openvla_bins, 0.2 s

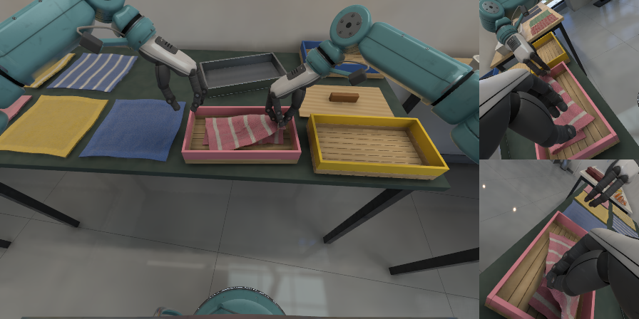R 107 -98 512, 0 70 72, -100 -3 2, 0, tips 14 41 124, 21 47 124, 4 53 125. L -124 -125 461, 0 72 70, -100 2 -2, 24, tips 15 -27 124, 21 -66 125, 4 -67 125. Base. Head 0 55. Camera 468, 0 -57 -82

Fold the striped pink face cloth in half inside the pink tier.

128 128 128 128 128 128 0 128 128 128 128 128 128 128 128 128 129 128 128 128 128 128 64 128 128 128 128 128 128 128 128 128 128 128 128 128 128
